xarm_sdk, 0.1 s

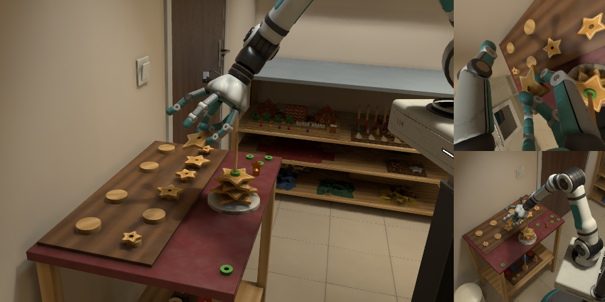R 594 -171 213, 56 21 -80, -80 37 -46, 75, tips 0 -93 146, 30 -12 149, -6 -8 130, -22 26 149, -86 -28 147. Base. Camera 684 790 566, -14 -91 -38, -99 14 4
arm.set_servo_cartesian([594.2, -171.3, 213.3, -150.1, 22.3, -102.6])
arm.set_gripper_position(405)
arm.move_thumb(0.0, -93.0, 145.6)
arm.move_index(29.9, -11.7, 148.9)
arm.move_middle(-6.0, -7.9, 129.6)
arm.move_ring(-21.5, 26.4, 149.3)
arm.move_little(-85.5, -27.8, 146.6)
base.move(0.0, 0.0, 0.0)

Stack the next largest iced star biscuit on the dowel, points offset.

arm.set_servo_cartesian([575.4, -180.9, 222.7, -147.0, 24.6, -92.6])
arm.set_gripper_position(326)
arm.move_index(19.3, -5.9, 145.2)
arm.move_middle(-6.0, -7.7, 128.9)
arm.move_ring(-12.9, 18.2, 146.1)
arm.move_little(-85.5, -27.9, 146.7)
